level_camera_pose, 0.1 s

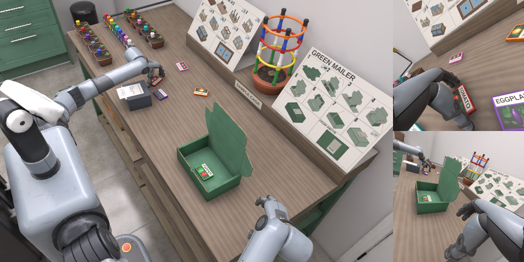R 212 869 402, -21 95 21, 26 -15 95, 78, tips 17 -1 124, 28 94 125, 6 94 125, -13 40 66. L -196 1003 1227, 1 100 0, -55 0 -84, 92, tips 17 7 124, 29 -101 125, 6 -102 124, -13 -40 66. Base. Camera 1819, 2 75 66, 100 -2 0
R553717351479595521526485595078t500500500i500500500m500500500r500500500 L451751557501600500445500416092t500500500i500500500m500500500r500500500 B500500500

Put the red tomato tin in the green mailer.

Ri500499500 L451752557501600499445499416092
